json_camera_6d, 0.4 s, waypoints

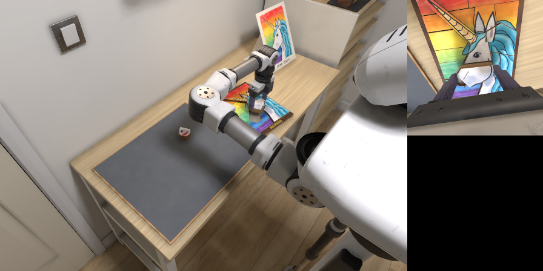R 232 -143 1172, 0 66 75, 70 -53 47, 82. Base. Camera 842, 0 -67 -74
{"arm": {"position": [0.232, -0.143, 1.172], "rotation": [-0.712, -0.527, 0.464, 0.702, -0.532, 0.474], "gripper": 0.082}, "base": [0.000, 0.000, 0.000]}

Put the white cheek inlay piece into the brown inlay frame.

{"arm": {"position": [0.232, -0.139, 1.177], "rotation": [-0.712, -0.523, 0.469, 0.702, -0.531, 0.474], "gripper": 0.072}, "base": [0.000, 0.000, 0.000]}
